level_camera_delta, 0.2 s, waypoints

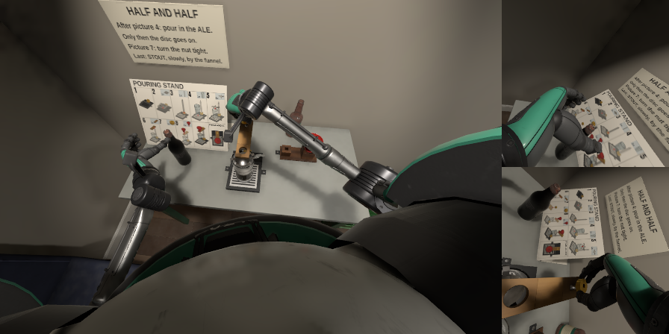R -22 432 436, 26 90 35, -75 -3 66, 21, tips 15 29 124, 24 64 125, 6 65 125, -10 43 56, -22 42 51. L -311 412 328, 11 27 96, 99 0 -11, 88, tips 15 5 124, 21 -98 126, 4 -98 125, -13 -98 121, -28 -97 106. Base. Head -14 60. Camera 704, 0 87 49, 100 0 0

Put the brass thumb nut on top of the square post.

R502506501502500501486t501516495i499491498m500494498r500499500l501500500 L500500500t500500500i500501500m500500500r500500500l500499500 B500500500 E500499
